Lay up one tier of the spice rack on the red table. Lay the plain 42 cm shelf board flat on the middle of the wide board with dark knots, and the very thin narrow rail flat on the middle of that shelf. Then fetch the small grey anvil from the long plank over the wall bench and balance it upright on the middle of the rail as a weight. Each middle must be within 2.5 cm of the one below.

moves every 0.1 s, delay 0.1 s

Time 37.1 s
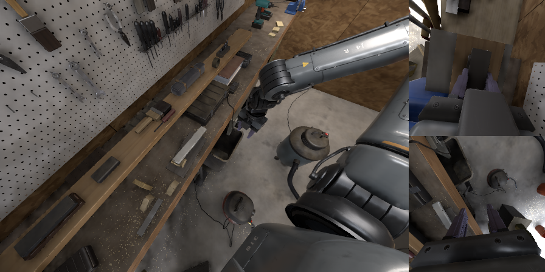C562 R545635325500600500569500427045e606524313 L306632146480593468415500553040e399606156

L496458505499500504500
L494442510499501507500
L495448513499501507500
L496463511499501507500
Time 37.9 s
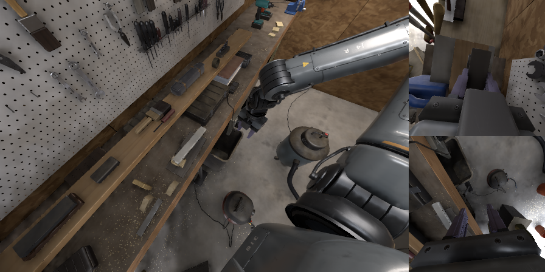C562 R545635325500600500569500427045e606524313 L305610152471590468416492554040e396598153

hold
hold
L498494500499500501500
L498493500
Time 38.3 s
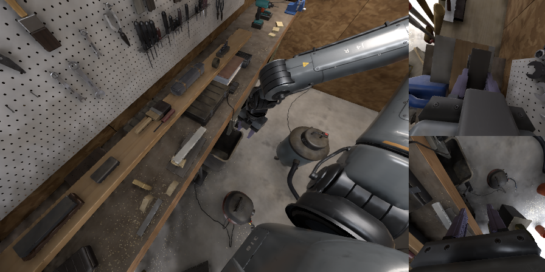C562 R545635325500600500569500427045e606524313 L305610152471590468416492554040e396598153

hold
hold
L499495500
hold
B498498497
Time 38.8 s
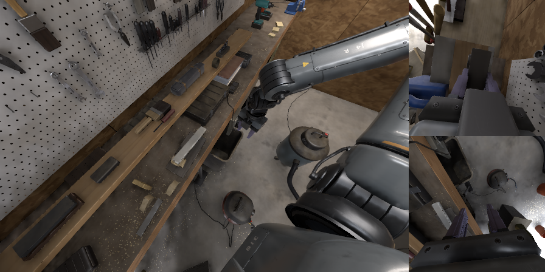C562 R545635325500600500569500427045e606524313 L305610151471590467416492554040e396598153

B495493492
B491488487
B487483481
B484478475
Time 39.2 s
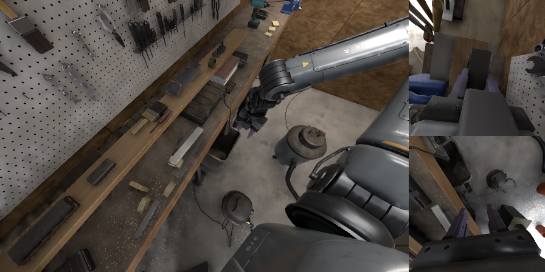C562 R545635325500600500569500427045e606524313 L304610151471590467416492554040e396598153

B480473470
B477469466
B473465461
B470461456
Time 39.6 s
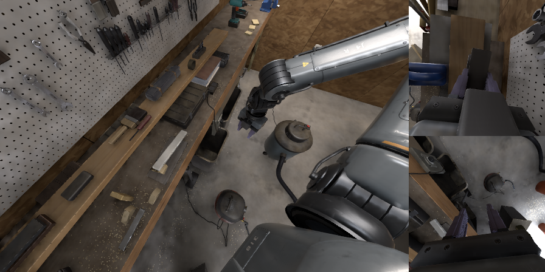C562 R545635325500600500569500427045e606524313 L304610151471590467416492554040e396598153

B467458452
B465455448
B462453445
B460450443
